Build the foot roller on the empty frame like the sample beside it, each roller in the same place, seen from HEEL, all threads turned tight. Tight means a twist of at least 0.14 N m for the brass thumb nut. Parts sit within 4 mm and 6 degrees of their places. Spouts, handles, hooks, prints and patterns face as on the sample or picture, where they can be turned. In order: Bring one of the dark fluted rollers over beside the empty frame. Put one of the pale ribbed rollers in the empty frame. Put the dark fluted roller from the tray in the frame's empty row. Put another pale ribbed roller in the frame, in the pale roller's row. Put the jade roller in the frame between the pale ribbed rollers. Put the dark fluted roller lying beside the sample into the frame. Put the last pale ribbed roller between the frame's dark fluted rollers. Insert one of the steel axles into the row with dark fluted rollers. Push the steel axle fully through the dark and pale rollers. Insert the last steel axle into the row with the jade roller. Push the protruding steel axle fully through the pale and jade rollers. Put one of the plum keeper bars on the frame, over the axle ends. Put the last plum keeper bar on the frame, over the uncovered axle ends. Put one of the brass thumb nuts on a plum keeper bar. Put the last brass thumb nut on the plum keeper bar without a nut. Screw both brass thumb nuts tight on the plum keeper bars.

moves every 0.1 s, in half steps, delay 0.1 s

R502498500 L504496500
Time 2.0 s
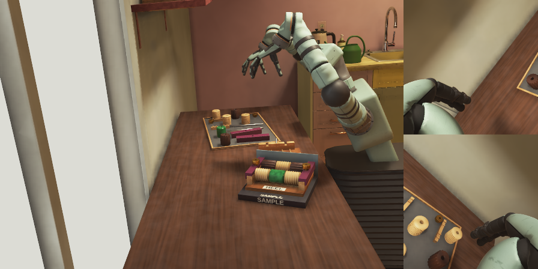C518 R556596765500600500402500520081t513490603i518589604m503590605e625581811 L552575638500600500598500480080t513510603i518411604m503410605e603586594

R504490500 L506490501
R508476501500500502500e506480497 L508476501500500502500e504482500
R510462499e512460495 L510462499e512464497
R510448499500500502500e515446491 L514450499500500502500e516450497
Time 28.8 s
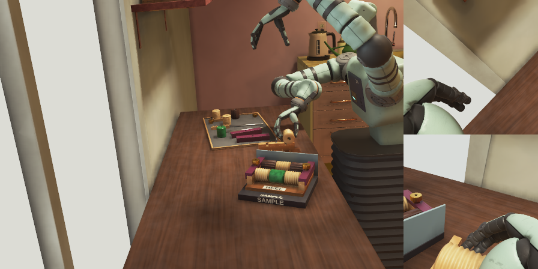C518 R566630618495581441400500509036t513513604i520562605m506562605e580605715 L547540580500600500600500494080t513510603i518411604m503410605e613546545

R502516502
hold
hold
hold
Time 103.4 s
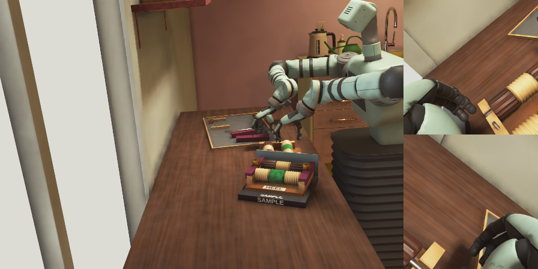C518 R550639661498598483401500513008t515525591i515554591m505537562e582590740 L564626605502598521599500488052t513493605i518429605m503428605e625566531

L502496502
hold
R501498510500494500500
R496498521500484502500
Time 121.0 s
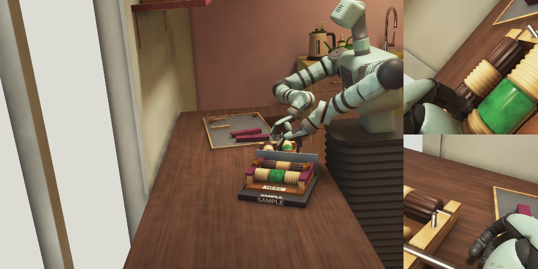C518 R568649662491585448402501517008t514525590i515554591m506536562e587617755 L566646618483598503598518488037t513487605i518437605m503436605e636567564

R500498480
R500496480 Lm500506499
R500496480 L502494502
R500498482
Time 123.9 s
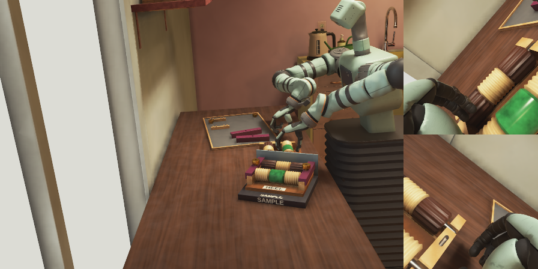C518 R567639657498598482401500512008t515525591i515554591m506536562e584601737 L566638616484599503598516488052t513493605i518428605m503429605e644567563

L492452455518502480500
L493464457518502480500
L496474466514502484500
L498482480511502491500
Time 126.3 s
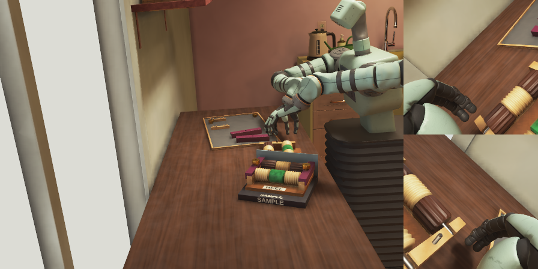C518 R564639661501599486400500492056t513505606i520572605m505575605e584603743 L562620611502599514596501474052t513493605i518428605m503429605e649567563

R474496531506448501500t500507499i500494500m500493500 L485440572485538506500
R474498531508446501500t500510500i500496500m500495500 L488448564487532506500
R473496529508446501500t500503500i500498500m500499500 L492460547490524503500
R473496529508446501500t500506500i500495500m500496500 L496472531494516503500
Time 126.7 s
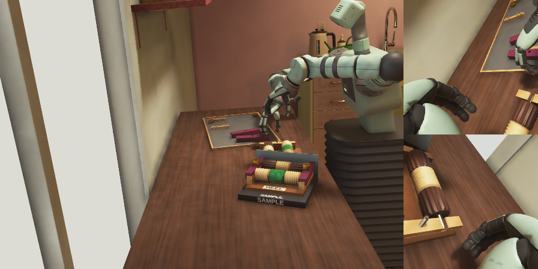C518 R558639668505600493412501453041t513512604i520565605m505565605e583605755 L559608626501600502586501449052t513493605i518428605m503429605e637563566

R475496529506446501500t500503500i500499500m500498500 L500484518496508502500
R474496531506446501500i500498500
R474496531508446503500t500509499i500496499m500496499
R475496529508446503500t500501500i500501500m500501500 L502496502
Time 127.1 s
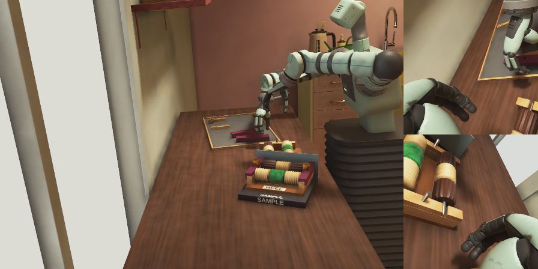C518 R551639674506600500438504422035t513515604i520562605m505563605e584606762 L558606629500600500583500445052t513493605i518428605m503429605e633561567

R474496531508446501500m500501500
R474496531508446501500
R475496529506448501500
R479496527506452501500
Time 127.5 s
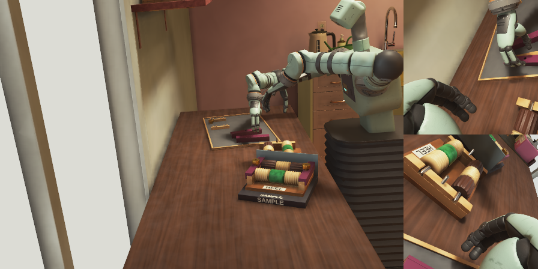C518 R545639681503600508475509404034t513516604i520563605m505563605e584605763 L558606629500600500583500445052t513493605i518428605m503429605e633561567

R486496520506464501500
R492496513504476502500
R495496509502486502500
hold
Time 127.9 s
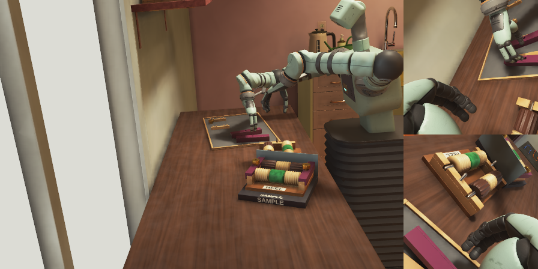C518 R542638685500599512499512401035t513516604i520563605m505563605e583604760 L558606628500600500583500445052t513493605i518428605m503429605e633561567

hold
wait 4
L502496504
hold
hold
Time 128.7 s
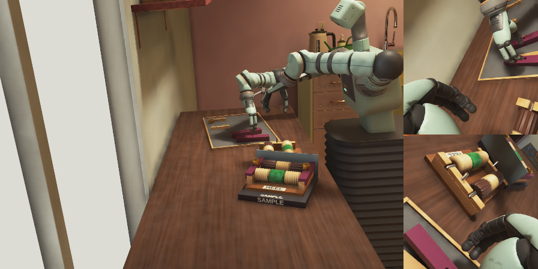C518 R541638685500599512500512401035t513516604i520563605m505563605e583604759 L558606629500600500583500445052t513493605i518428605m503429605e633561567

R502498502
R502508502500504500500
R502520500502506500500
R502530498502508500500
R500536498500508500500t500503500i500498500m500498500
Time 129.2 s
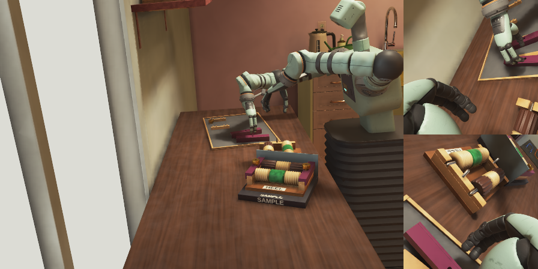C518 R541641685500599513498513401035t513516604i520563605m505563605e584605759 L558606629500600500583500445052t513493605i518428605m503429605e633561567

R500530500500506500500t500505500i500495500m500496500
R502520502m500496500
R504510502t500504500i500495500m500496500
Rt500504500i500495500m500496500
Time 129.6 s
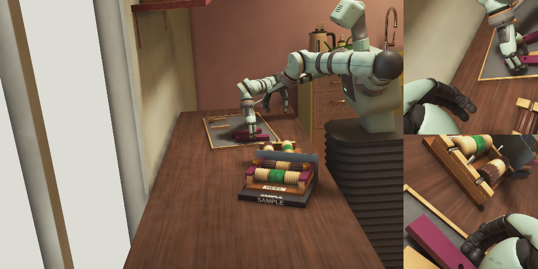C518 R541648684501599513493513401028t513520604i520560605m505560605e584609758 L558606629500600500583500445052t513493605i518428605m503429605e633561567

Rt500504500m500496500
Rt500504500i500495500m500496500
Rt500499500i500501500m500496500
Rt500503499i500498499m500499499
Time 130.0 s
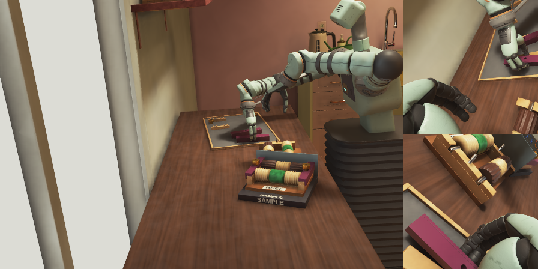C518 R541649684501599513493513401021t513522605i520556605m505556605e585609758 L558606629500600500583500445052t513493605i518428605m503429605e633561567

Rt501510497i499496498m500497498
Rt501517495i499492498m500495498
R502496502t501517495m500494498
R502488502
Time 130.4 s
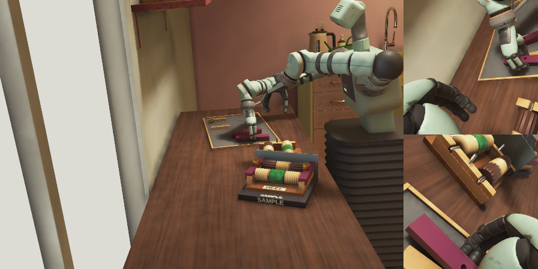C518 R541649684501599513493513401019t513524604i520555605m506556605e585609758 L558606629500600500583500445052t513493605i518428605m503429605e633561567

R502476502t502514496i499492498m499493498
R502462502
R502450502
R502440502
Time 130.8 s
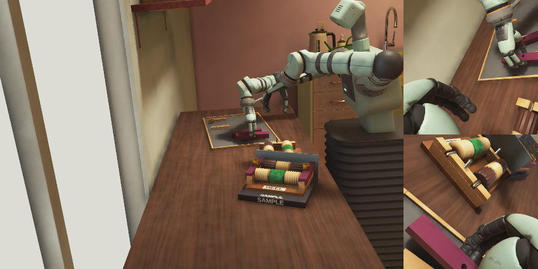C518 R541644684501599513493513401019t513524604i520555605m505556605e584606759 L558606629500600500583500445052t513493605i518428605m503429605e633561567

R502436504
R502446502
R502464502
R502480502
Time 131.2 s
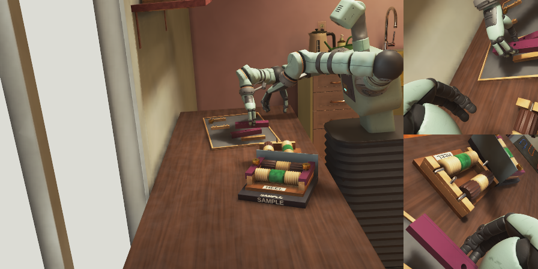C518 R541632684501599513493513401019t513524604i520555605m505556605e582599759 L558606629500600500583500445052t513493605i518428605m503429605e633561567

hold
hold
hold
B500504500
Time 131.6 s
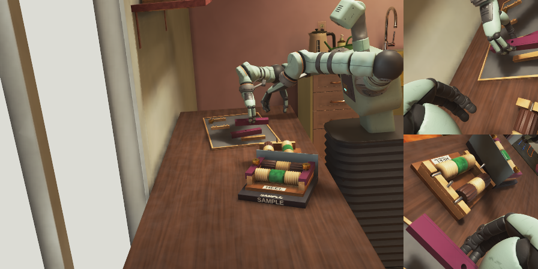C518 R541630684501599513493513401019t513524604i520555605m505556605e582598759 L558606629500600500583500445052t513493605i518428605m503429605e633561567

B500515500
B500530500
B500544500
B500552500
